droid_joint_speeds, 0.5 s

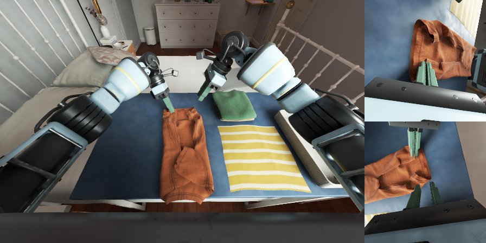R joints 107 19 -60 65 -91 93 -45, 624 -79 890, -8 43 -90, 100 -1 -10, 24. L joints 107 3 -59 33 -87 105 -53, 600 49 829, -44 -43 -79, -88 1 48, 3. Torso joints 336. Base. Head 0 52. Camera 213 0 1230, 62 0 -78, 0 -100 0

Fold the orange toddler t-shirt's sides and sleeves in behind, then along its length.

[0.00, 0.00, 0.00, 0.00, 0.00, 0.00, 0.00, 0.78, 0.07, -0.07, -0.01, -0.16, -0.02, 0.00, -0.07, 0.96, 0.000, 0.000, 0.000, 0.000, 0.00, 0.00]
